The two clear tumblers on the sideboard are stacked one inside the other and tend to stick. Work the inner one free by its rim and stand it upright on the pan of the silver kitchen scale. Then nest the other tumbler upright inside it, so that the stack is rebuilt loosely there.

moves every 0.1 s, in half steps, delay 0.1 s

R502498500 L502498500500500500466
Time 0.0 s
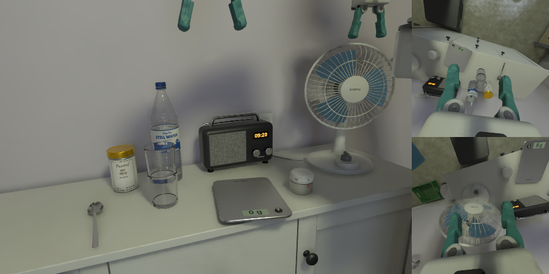C515 R603491430500600500404500472072e661400393 L504489358500600500404500472072e573399356

L499504506500502502500
L495514517501506504500
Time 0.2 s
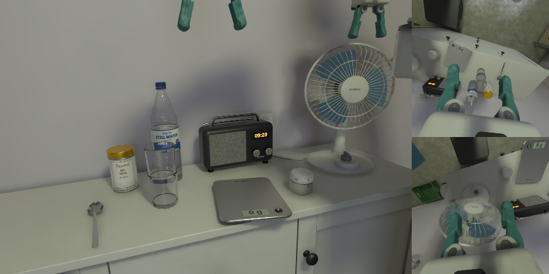C515 R603491430500600500404500472072e661400393 L504489358500600500404500472072e573399356

L484530536499510506500
R504500499 L472548556500516510500
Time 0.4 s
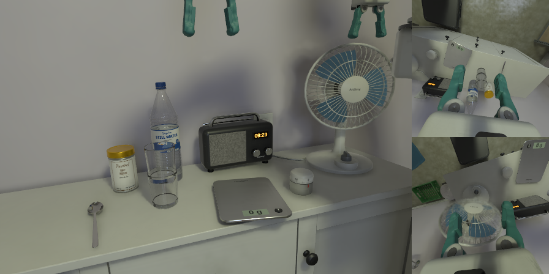C515 R603491430500600500404500472072e661400393 L503491360499600500403499475041e572400357

L465560572500520512500
L463566581501524514500
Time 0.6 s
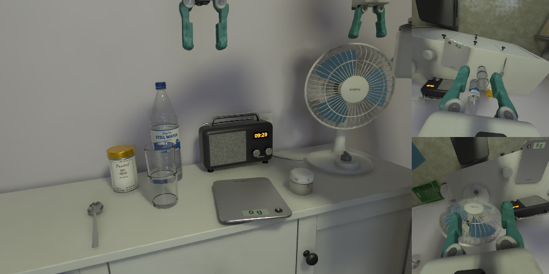C515 R604491430500600500404500472072e661400393 L499497366496600500402496480038e568401358

L461566583499524516500
L463568581499524518500
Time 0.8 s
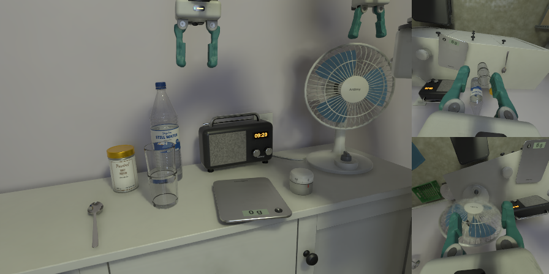C515 R603491430500600500404500472072e661400393 L495504374491600500401491488038e563403361

L463566581501524518500
L461568581501524516500
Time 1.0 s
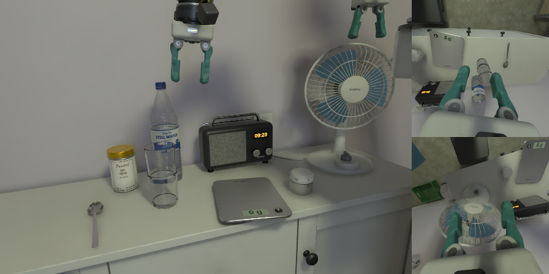C515 R603491430500600500404500472072e661400393 L491511382486599501401486497038e558407365

L461566581501524516500
L461568581501524516500
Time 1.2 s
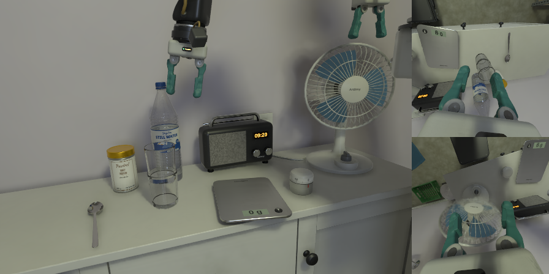C515 R604491430500600500404500472072e661400393 L487518391481598502402481505038e552411369

L464568578501524516500
L468568569501522516500
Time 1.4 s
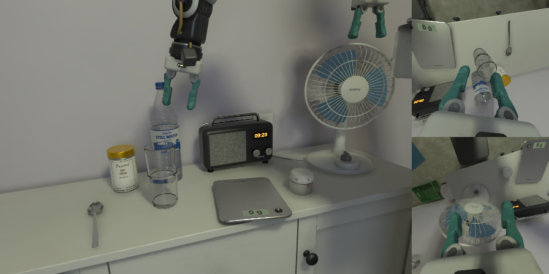C515 R603491430500600500404500472072e661400393 L483525399477597504404477513038e547417374

L472566558501516514500
L477564549502510508500
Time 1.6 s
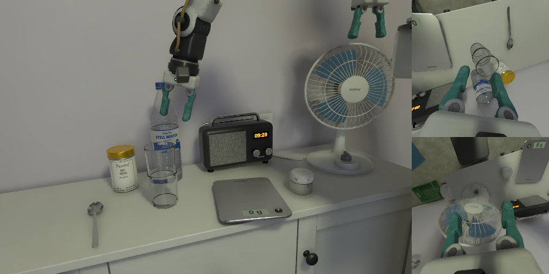C515 R603491430500600500404500472072e661400393 L480532406473596506406472519038e544423379

L485554538501506506500
L490538522
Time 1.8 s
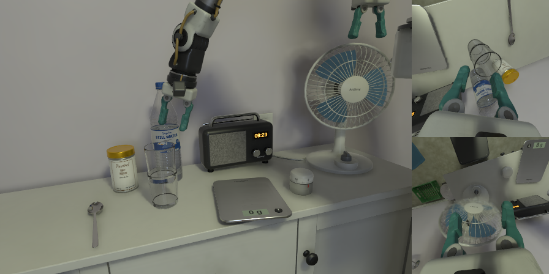C515 R604491430500600500404500472072e661400392 L478539410471596507407471522038e541429383

L496520511
hold
